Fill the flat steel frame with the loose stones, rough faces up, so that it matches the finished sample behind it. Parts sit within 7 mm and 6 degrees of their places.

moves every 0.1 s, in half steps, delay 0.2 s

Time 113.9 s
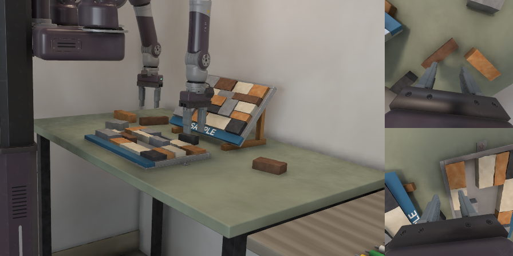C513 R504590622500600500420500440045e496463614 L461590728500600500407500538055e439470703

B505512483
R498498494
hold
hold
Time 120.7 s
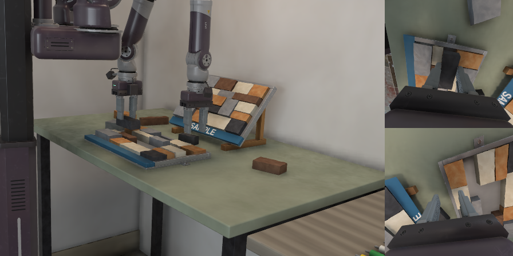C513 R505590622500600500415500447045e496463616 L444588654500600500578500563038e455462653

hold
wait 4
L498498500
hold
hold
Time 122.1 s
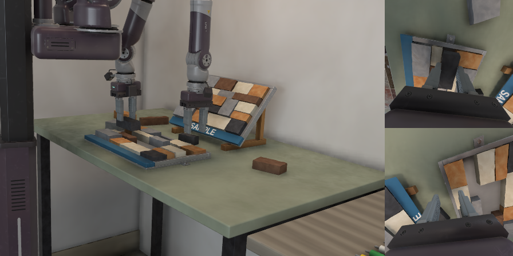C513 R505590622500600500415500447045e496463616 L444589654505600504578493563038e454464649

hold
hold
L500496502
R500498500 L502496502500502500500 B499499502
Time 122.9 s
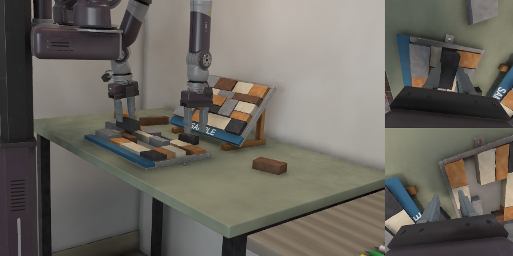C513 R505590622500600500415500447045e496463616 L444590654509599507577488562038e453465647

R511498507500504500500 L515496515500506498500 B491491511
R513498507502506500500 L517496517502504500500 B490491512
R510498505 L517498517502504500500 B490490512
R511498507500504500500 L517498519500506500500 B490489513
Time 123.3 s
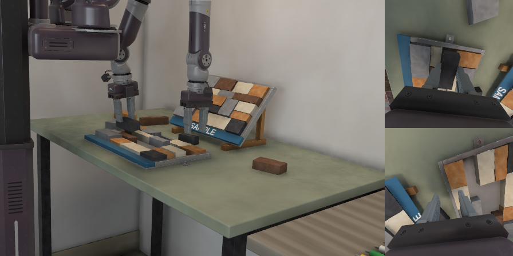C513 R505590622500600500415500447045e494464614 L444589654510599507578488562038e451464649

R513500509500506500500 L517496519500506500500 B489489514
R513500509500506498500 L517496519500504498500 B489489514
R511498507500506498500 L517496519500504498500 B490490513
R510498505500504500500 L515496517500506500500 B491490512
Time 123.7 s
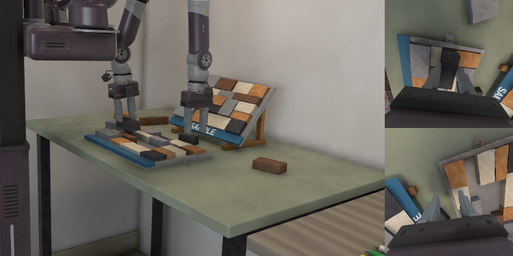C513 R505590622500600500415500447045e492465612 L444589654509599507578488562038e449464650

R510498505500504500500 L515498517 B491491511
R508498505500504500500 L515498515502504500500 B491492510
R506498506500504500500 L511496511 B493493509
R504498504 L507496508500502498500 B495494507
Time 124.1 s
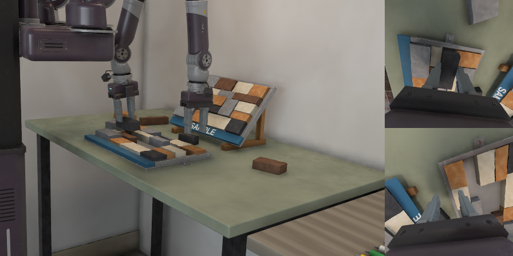C513 R505590622500600500415500447045e490465609 L444589654509599507577488562038e445463651

R504498504500502500500 L507498508 B496496505
L504498506500502500500 B497497504
hold
hold
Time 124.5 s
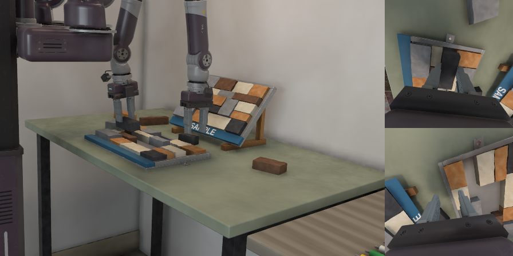C513 R505590622500600500415500447045e489466608 L444590654510599508577488562038e443463651

hold
hold
L498498500502502498500
L498500500504502494500
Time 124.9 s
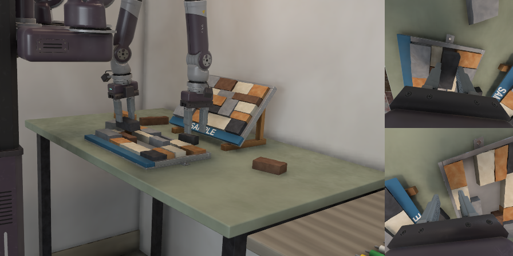C513 R505590622500600500415500447045e489466608 L444590654509599508577488562038e443463651

L498502498
L498506498
L498508498
L498508498
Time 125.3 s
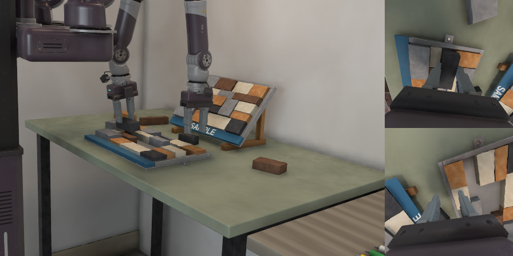C513 R504590622500600500415500447045e489466608 L444590654512599509578485561038e443464650

L496502496
L494498494
hold
L498498498
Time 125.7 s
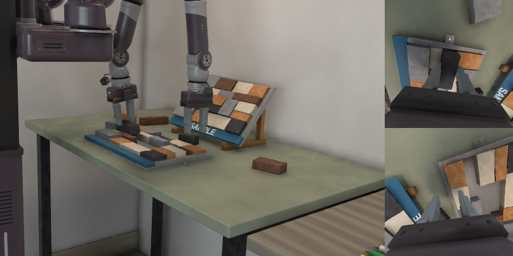C513 R505590622500600500415500447045e489466608 L443592654512599509578485561038e444466650

L498500500496500506500
L500500502491500513500
L502500502487500515500
L502500502489500513500
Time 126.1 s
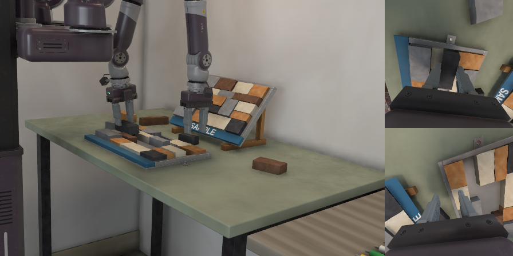C513 R504590622500600500415500447045e489466608 L443593653510599508578487561038e444466650

L500502502495500508500
L500504500
L500506500
L500506500
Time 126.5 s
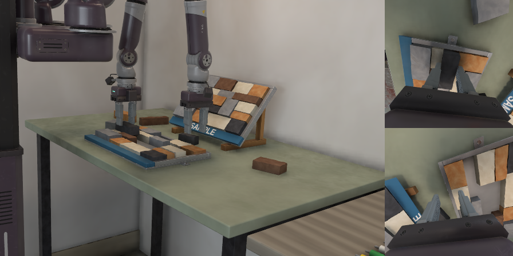C513 R504590622500600500415500447045e489466608 L443594654500600500579500562038e445467654

L500506498
L498506498
L498504500
L496504502
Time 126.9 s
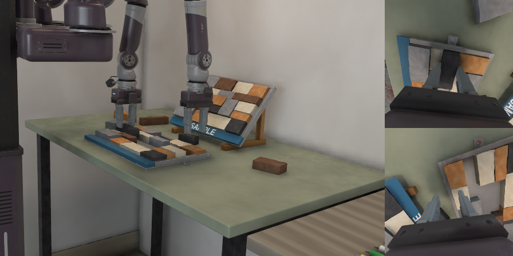C513 R504590622500600500415500447045e489466608 L444596654500600501579500562038e445469654

L496506502
L496506502
hold
hold
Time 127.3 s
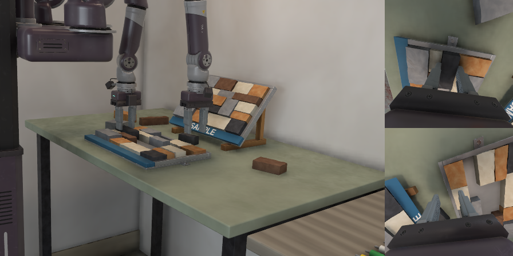C513 R504590622500600500415500447045e489466608 L443598654500600500579500562038e445471655

L496498500
hold
L498496500500500500500
hold
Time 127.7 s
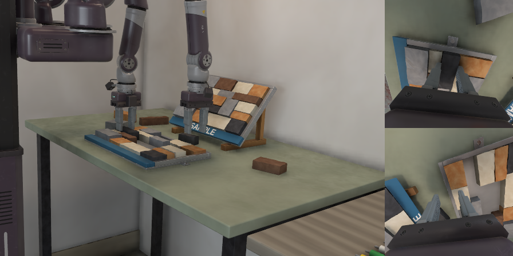C513 R505590622500600500415500447045e489466608 L443598654500600500578500562038e445471655

hold
hold
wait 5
L498498500500500500514
L498498500500500500508
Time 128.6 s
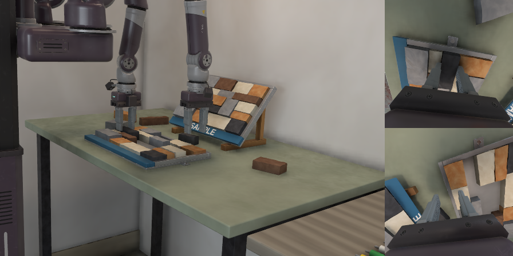C513 R505590622500600500415500447045e489466608 L443598654500600500578500562038e445471655

hold
hold
R497498510500496500500 L496488504
R494500531500490500500 L495470516
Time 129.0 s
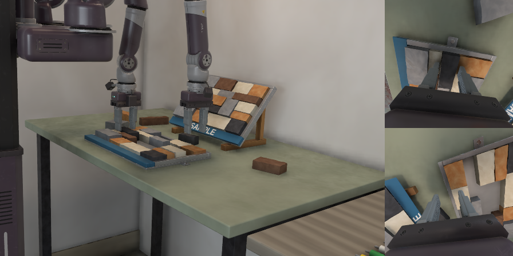C513 R504590622500600500415500447045e489466608 L443598655500600500578500562046e445471655

R490502557500480500500 L490464547500500500509
R484502581500466500500 L487470587
R483504594500460500500 L483478618
R485508593502460500500 L482488636500500500500
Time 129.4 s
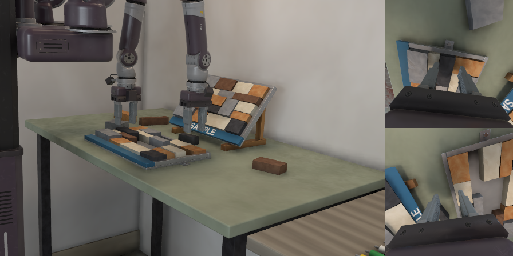C513 R504591629500600500420500440045e487467612 L443593660500600500578500562055e442466660

R488510575502470500500 L482494634
R491510545502482500500 L481498620
R496510524502490500500 L485498614
R497508510 L485498619502498500500
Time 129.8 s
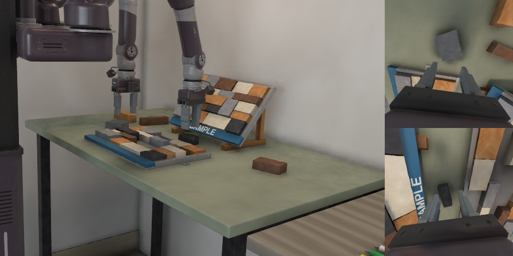C513 R500593648500600499439499420045e480474620 L439590688500600500578500562055e432464681

R498504502 L482500630
L482504628504500500500
L485510614
L488512579
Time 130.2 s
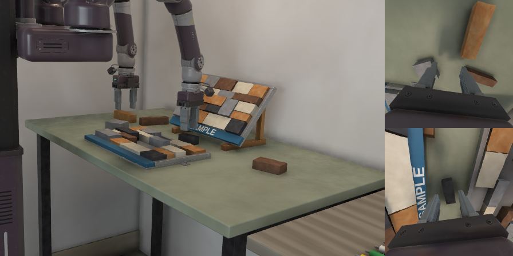C513 R500595652500600499443499418045e478478621 L436591715500600499578500563055e422468695

L492510549
L496508524
L499504508
hold
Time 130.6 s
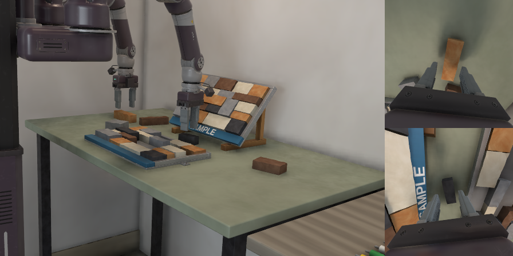C513 R500595652500600500443500418045e478478621 L433594734500600500578500563055e417475703

hold
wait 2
L500498496
L500496494
L500496496
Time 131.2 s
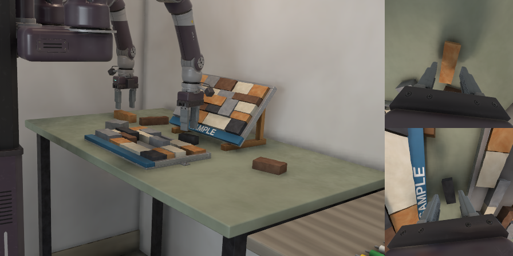C513 R500595652500600500443500418045e478478621 L433594735500600501578499563055e416477703

hold
hold
R500508498
R500518498
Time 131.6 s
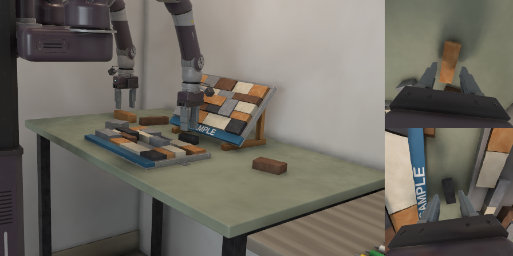C513 R500595652500600500443500418045e478478621 L433594735500600501578499563055e416477703

R500524496
R500522496
R498516498
R498508498
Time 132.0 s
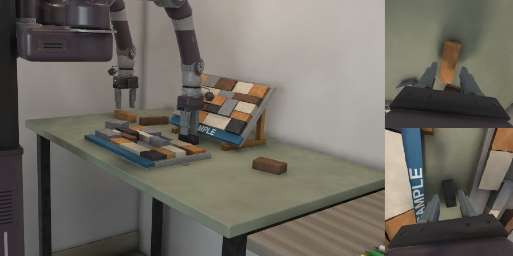C513 R500599652500600499443499418045e479481621 L433594735500600501578499563055e416477703

hold
R500500498
R500500498500500500472
hold
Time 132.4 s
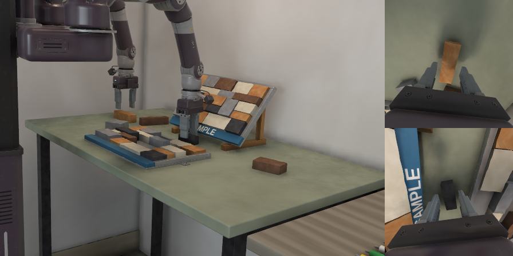C513 R500601652500600500443500418045e478484621 L433594735500600501578499563055e416477703

hold
hold
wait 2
R498474494
R491452491
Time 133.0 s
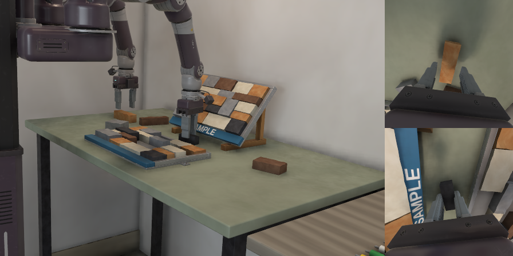C513 R500602652500600499443499418028e478484621 L433594735500600501578499563055e416477703

R468438474500504500500
R444432456500510500500
R423444440500516502500
R408464429498520502500
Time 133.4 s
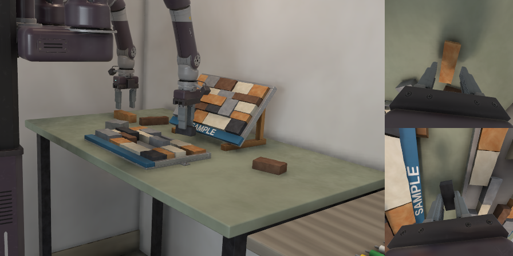C513 R495591648501600500441501419028e477474621 L433594735500600501578499563055e416477703

R402484421498522502500
R402500423498522502500
R412512431498520500500
R425518440498516500500
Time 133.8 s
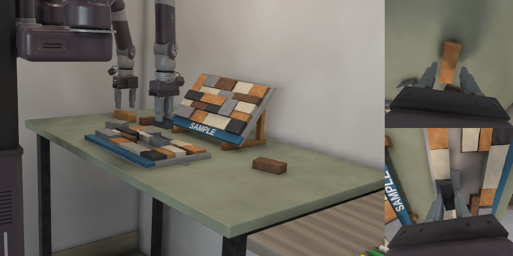C513 R475585633500600501429501429028e470459620 L433594735500600501578499563055e416477703

R449520458500510502500
R470520474
R487514487
R496506494
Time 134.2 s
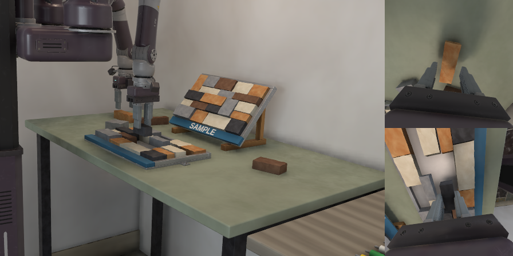C513 R461589622500600500423500437028e462461623 L433594735500600501578499563055e416477703

R498502496
R498500498500500500500
hold
hold
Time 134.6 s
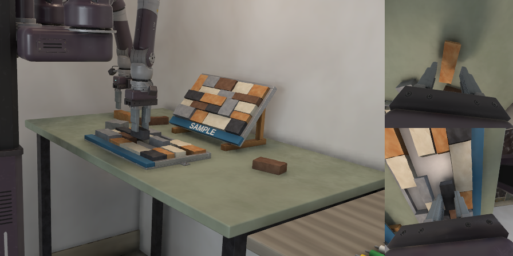C513 R460591622500600500422500437028e461464624 L433594735500600501578499563055e417477703

hold
R500502498 L500506496
R500506498 L498514496
R500514498 L498518496
R500520496 L500518498
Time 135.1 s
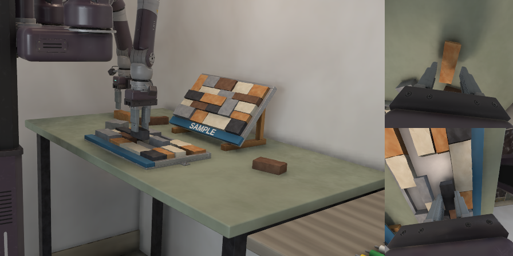C513 R460592622500600500422500437028e461464624 L433595735500600501578499563055e417477703

R500524496 L500514498
R500522498 L500508498
R496518496
R494512496
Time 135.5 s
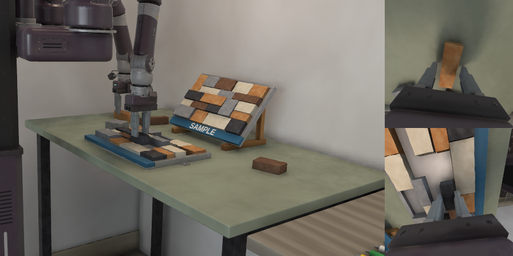C513 R460596622500600500422500437028e462469625 L433599735500600501578499563055e417481703

R496506498
hold
hold
L500498496500498500472
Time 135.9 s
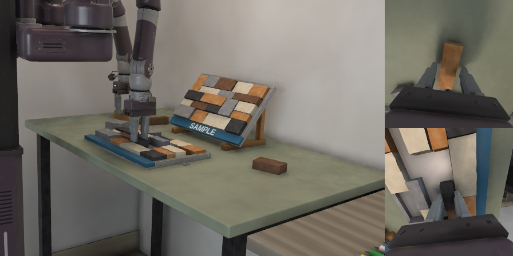C513 R459600622500600500422500437028e461472626 L433600735500600501578499563055e417482703

hold
hold
hold
hold
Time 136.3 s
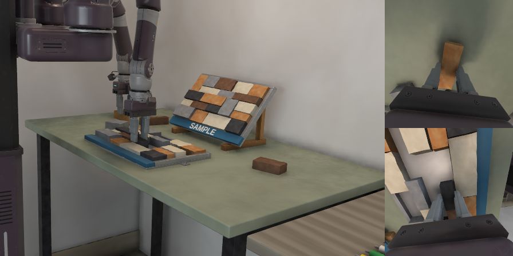C513 R459600622500600500422500437028e461472626 L433600735500600501577499563039e417482703

hold
R498498496
R498500496500500500514
R498500496500500500508
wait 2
R502494498 L500494498
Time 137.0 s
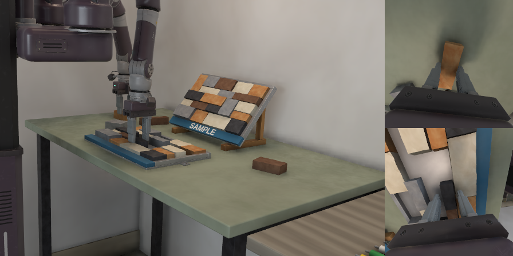C513 R459600622500600500422500437036e461473626 L433600735500600501577499563039e417482703

R506478496 L500474494
R517460493500500500529 L503450486
R550460478500498500500 L511436459
R585468463500494500500 L519430428
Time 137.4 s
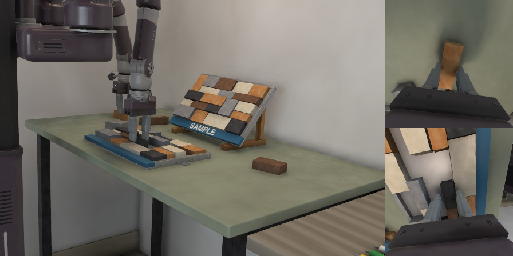C513 R460598622500600500422500437036e462470625 L433598734500600501577499563039e417480703

R609480456500492500500 L529440402
R617488453500492498500 L533460385498502500500
R621494455500490498500 L533478377
R621498455500490498500 L533490375
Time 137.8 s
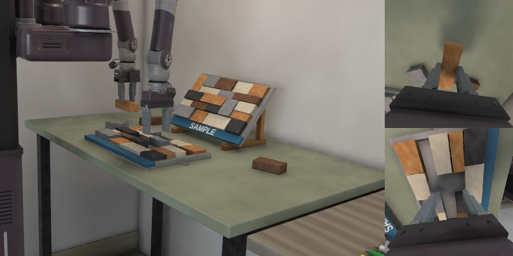C513 R480591614499600500425499433065e482463610 L438584717501600502577498563039e423461692

R619500453500490498500 L533496375
R621498453500488500500 L533496375
R625498452500488500500 L532496373
R625500452500488498500 L534496373
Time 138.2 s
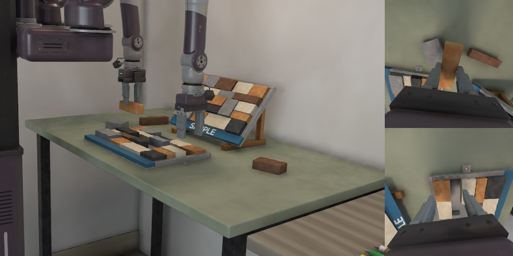C513 R507590604500600500431500427065e497464594 L446583690501600501578499563039e434457677

R623502452500490498500 L533496375
R621504453500492498500 L535498377498502500500
R609510458500492496500 L535500375
R592516465498494496500 L535502379
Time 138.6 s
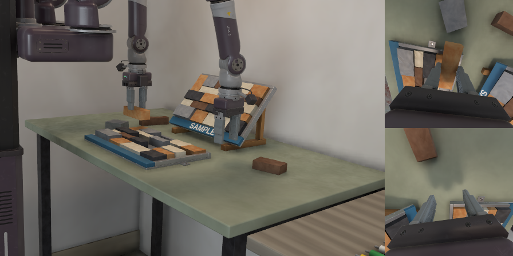C513 R531591595499600500437500422065e505469584 L452582666501600501578499563039e442456662

R564516475 L532508391
R539516485500498498500 L527512408
R518512495 L519514434
R504506500 L513514459
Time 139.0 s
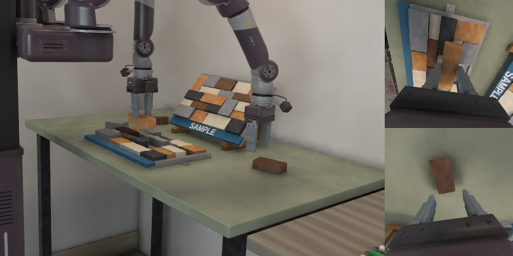C513 R552594587499600500441499420065e510481576 L459584640501600500578499562039e450458640

R500500502 L507508481
L502502494
hold
hold
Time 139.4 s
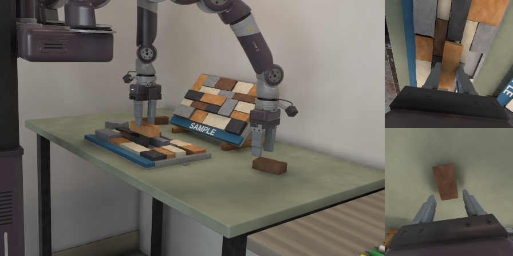C513 R554596587500600500441500419065e510485575 L462588630501600500578499562039e452461631

hold
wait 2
R494496504 L496498504
L494498506
hold
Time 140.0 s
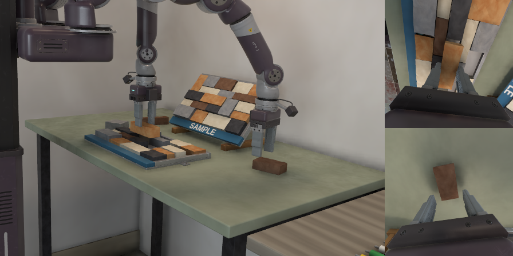C513 R555596587500600500441500419065e510485575 L462588630501600500578499562039e452462631

hold
hold
L498498500
R496502500 L498500500
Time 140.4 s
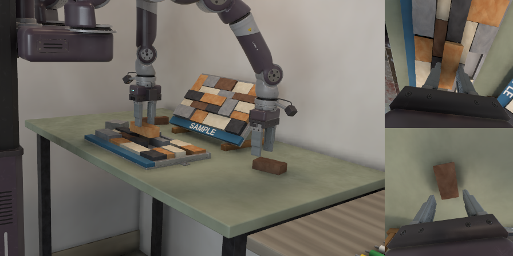C513 R554596587500600500441500419065e510485576 L462588631501600500578499562039e452462632

R496506502 L498504502
R498506502 L496504502498498498500
R498506502 L496504502
R496508500 L496502500500500500500
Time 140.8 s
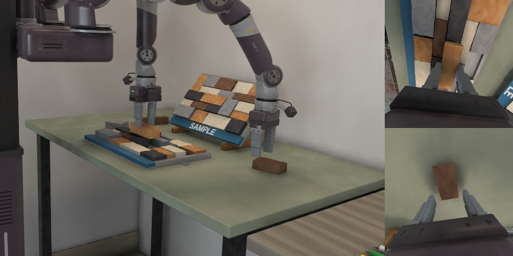C513 R554597587500600500441500419065e510486576 L462589631501600500578499562039e452463632

R496508500 L498502500
R498508500
R498508500
R498506500
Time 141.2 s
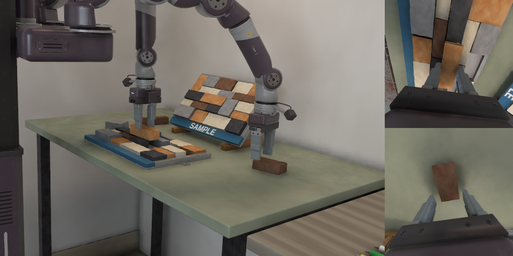C513 R554599587500600500441500419065e510488576 L462591631501600499578499563039e450465632

R498504500 L494498500
R496502500 L496500500
L498500500
L496498498
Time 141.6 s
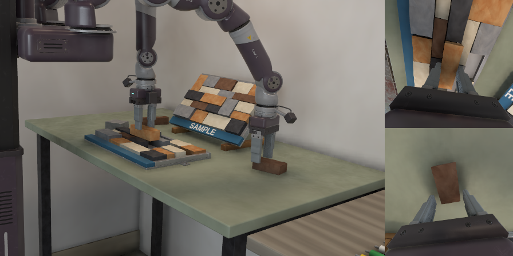C513 R554601587500600500441500419065e510490576 L462591631501600500578499563039e450465632

hold
L496498498
hold
L496502500
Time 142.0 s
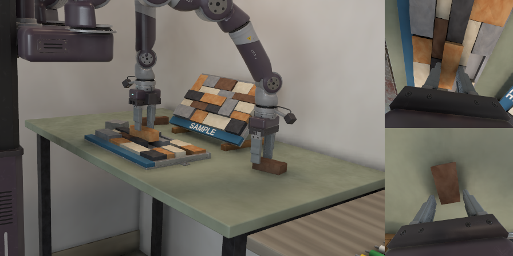C513 R554601587500600500441500419065e510491576 L462592631501600500578499563039e450465632

L496504500
L496506500
L496506500
L498506500
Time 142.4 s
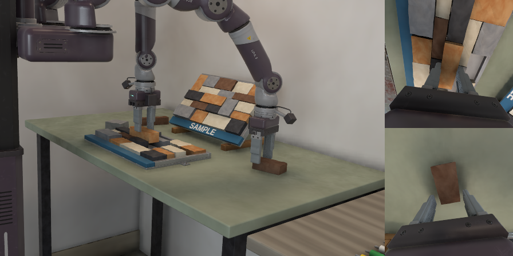C513 R554601587500600500441500419065e510490576 L462593630501600500578499563039e450466632

L498506500
L498504500
L498504500
L496504502
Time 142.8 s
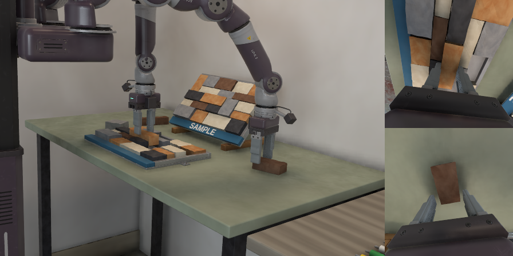C513 R554601587500600500441500419065e510490576 L462595631501600500578499563039e450469632

L494502502
L494500502
L494500502
L494500502
